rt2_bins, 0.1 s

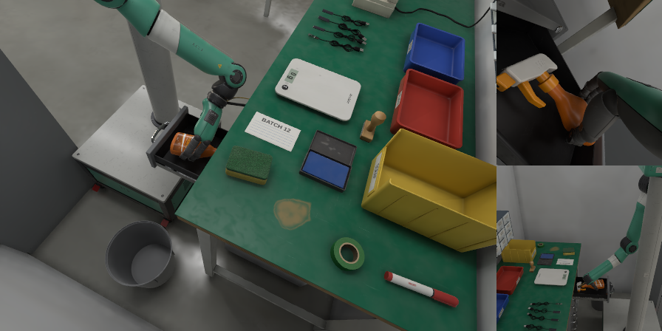R 120 310 582, 26 -41 -88, 96 23 17, 74, tips 23 5 154, 30 99 154, 6 99 154. Camera 536 618 1339, -50 -13 -86, -42 90 11

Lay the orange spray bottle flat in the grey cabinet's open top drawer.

0 126 128 122 123 128 129 129 128 128 128 128 128 128 128 128 128
